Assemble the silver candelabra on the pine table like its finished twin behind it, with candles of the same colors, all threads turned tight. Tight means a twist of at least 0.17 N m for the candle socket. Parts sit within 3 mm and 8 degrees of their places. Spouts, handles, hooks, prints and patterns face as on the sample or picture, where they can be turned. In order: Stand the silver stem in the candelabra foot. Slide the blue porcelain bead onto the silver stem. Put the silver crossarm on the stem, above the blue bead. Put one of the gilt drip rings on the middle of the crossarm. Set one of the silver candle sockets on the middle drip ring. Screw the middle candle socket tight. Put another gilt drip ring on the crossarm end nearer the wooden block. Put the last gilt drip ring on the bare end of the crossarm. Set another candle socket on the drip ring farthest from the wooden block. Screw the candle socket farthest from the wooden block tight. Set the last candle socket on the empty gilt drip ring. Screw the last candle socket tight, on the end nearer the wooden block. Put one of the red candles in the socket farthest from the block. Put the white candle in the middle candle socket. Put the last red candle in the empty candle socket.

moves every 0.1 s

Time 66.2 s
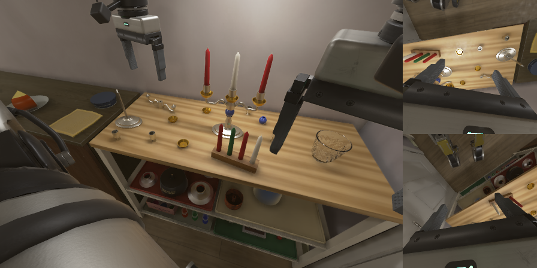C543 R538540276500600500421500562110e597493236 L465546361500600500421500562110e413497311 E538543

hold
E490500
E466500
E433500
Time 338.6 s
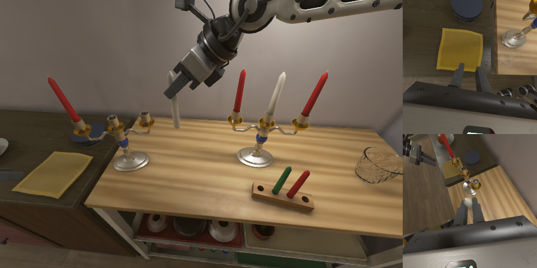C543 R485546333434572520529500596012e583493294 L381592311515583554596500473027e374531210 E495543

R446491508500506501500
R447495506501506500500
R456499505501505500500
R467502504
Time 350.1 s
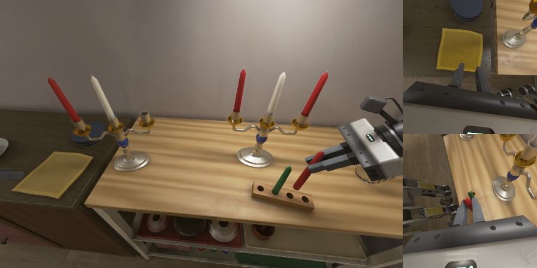C543 R564578307432572514520500598013e631536233 L381592311515583554596500473027e373531210 E495543

R499447501500503500500
R497447501
R491449503500502500500
R484452507500503500500
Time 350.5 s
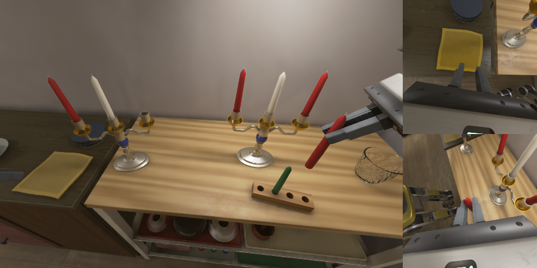C543 R562552308433573517525500597013e632534237 L381592311515583554596500473027e373531210 E495543

R471462511500503501500
R460474515500503501500
R453486518500503500500
R451495519501503500500e488475540
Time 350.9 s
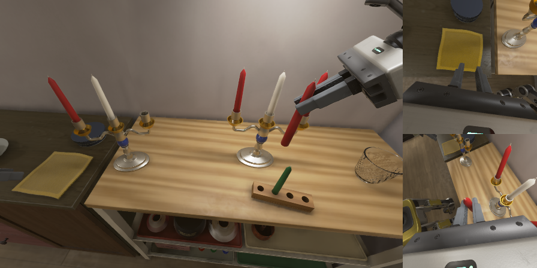C543 R547543314434573519529500596013e629526253 L381592311515583554596500473027e374531210 E495543

R450499519501503501500
R450500519501503501500
R449501519500503501500
R450501519e470476540
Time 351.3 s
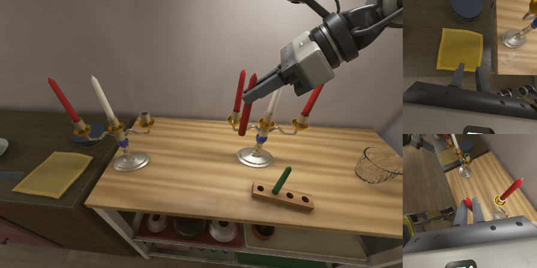C543 R521543323434572522533500595013e620515271 L381592311515583554596500473027e373531210 E495543

R450501519500502500500
R450500519501503500500
R450500520501503500500
R450501520500503500500
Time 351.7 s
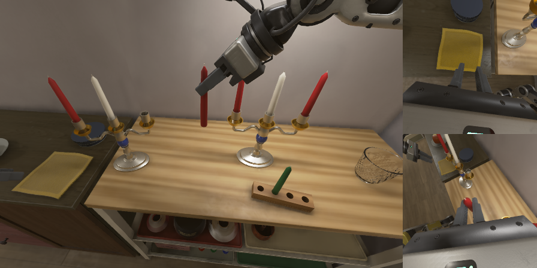C543 R499542331436572525536500593013e604506288 L381592311515583554596500473027e374531210 E495543

R450501520500503501500
R452501519501503501500e454488522
R461501516501502500500
R471500513500502500500
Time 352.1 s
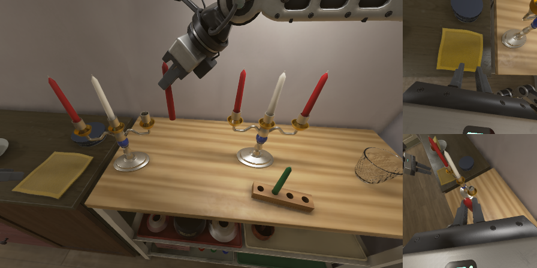C543 R480543338436572527539500592013e584501298 L382592311515583554596500473027e374531210 E495543

R482500509
R490500505
R496500502
R499500501
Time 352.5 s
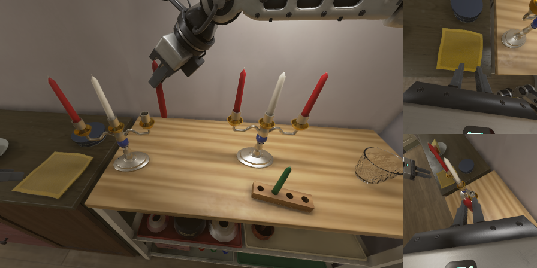C543 R476543340436572527540500592013e578501300 L381592311515583554596500473027e374531211 E495543

hold
hold
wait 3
R493500503
R486500507
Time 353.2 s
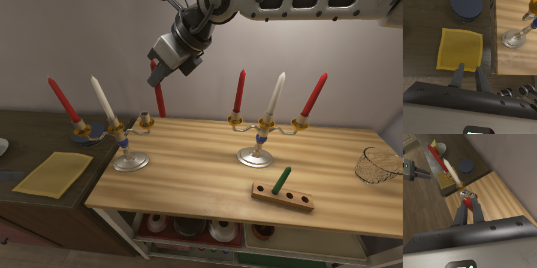C543 R474543341436572527540500592013e577501301 L381592311515583554596500473027e373531211 E495543

R480501509
R477501510501500500500
R476501510
R477500510
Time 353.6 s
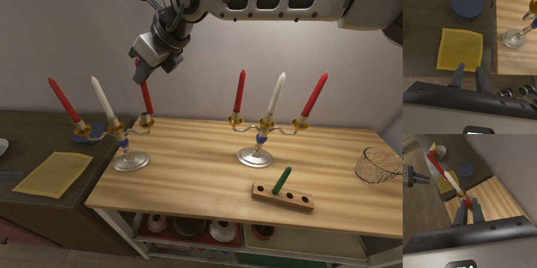C543 R464543346437572528540500592013e567503303 L381592311515583554596500473027e374531210 E495543

R482500508
R489501505
R495502502
R499504501
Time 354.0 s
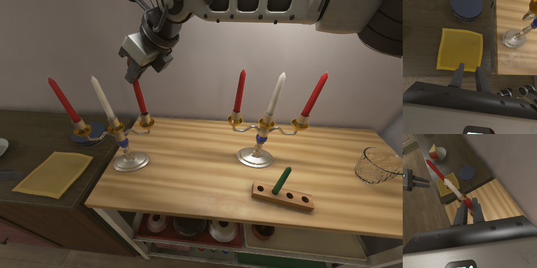C543 R459544347436572528540500592013e561504305 L381592311515583554596500473027e374531210 E495543

R500507500
R500509500
R500510500
R501509500
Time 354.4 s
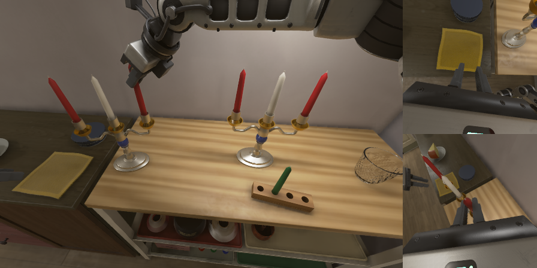C543 R459547348436572528540499592013e561505305 L381592311515583554596500473027e373531211 E495543

R501508500
hold
hold
R500511501
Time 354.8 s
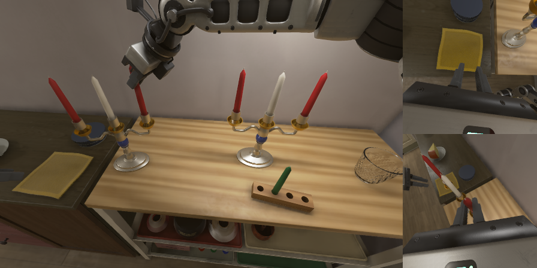C542 R459547348436571528540499592013e562505305 L381592311515583554596500473027e373531211 E495543

R500516501
R500520500
R499520501
R499516501
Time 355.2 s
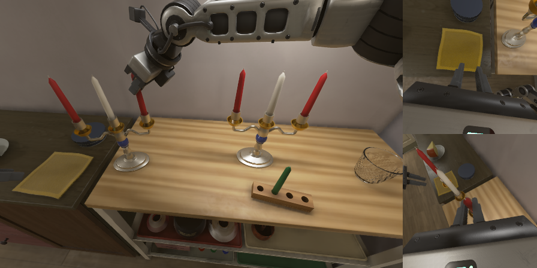C542 R459551348436571528540499592013e562507306 L381592311515583554596500473027e373531211 E495543

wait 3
R500511500
R500513501
hold
hold
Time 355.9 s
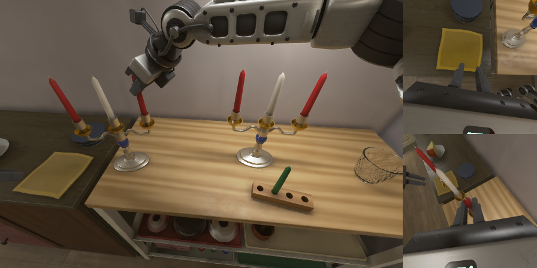C542 R459552348436571528540499592013e562507306 L381592311515583554596500473027e373531211 E495543

R499509501
R499505501
R499503501
R500502500
R500501500
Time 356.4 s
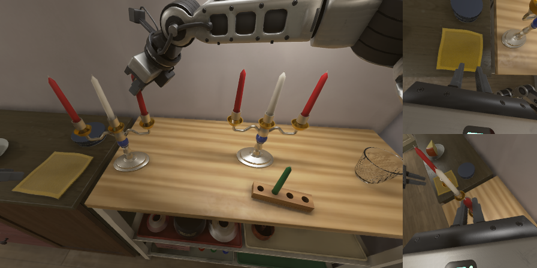C543 R459552348436572528540500592013e561507306 L381592311515583554596500473027e373531211 E495543

hold
hold
R500501500500500500514
hold
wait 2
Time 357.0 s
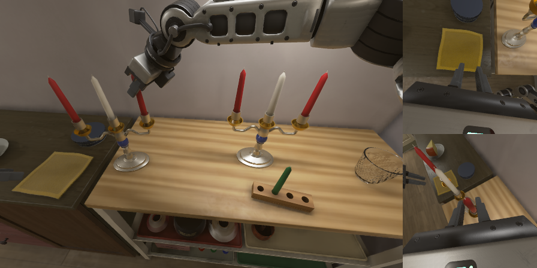C543 R459552348436572528540500592027e562507306 L381592311515583554596500473027e374531210 E495543

R502497499
R506490498e505491496
R511482496e510487494
R515476493e515488494
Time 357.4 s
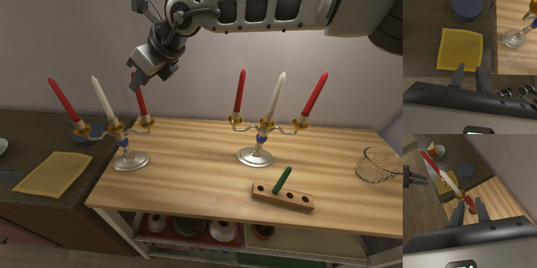C543 R462548347436572528540500592027e564504304 L381592311515583554596500473027e374531210 E495543

R516471492
R516467493
R514467494
R510471495
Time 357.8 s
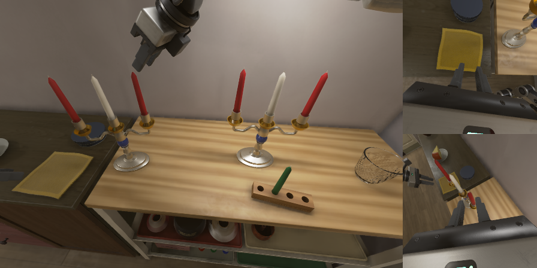C543 R469533343436572528540499592027e571499301 L381592311515583554596500473027e373531210 E495543

R506478497
R503486499
R502494500
hold
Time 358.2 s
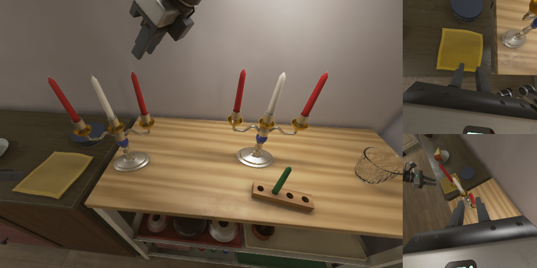C543 R471527343436572528540500592027e572497300 L381592311515583554596500473027e374531210 E495543

R500499500
hold
hold
hold
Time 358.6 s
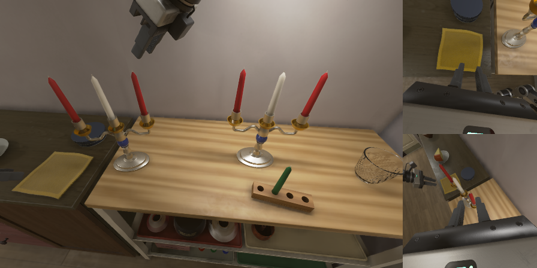C543 R471527343436572528540500592027e572497300 L381592311515583554596500473027e374531210 E495543

hold
hold
hold
hold
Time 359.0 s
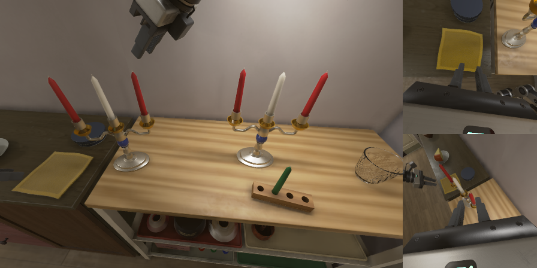C543 R471527343436572528540500592027e572497300 L381592311515583554596500473027e374531210 E495543

done
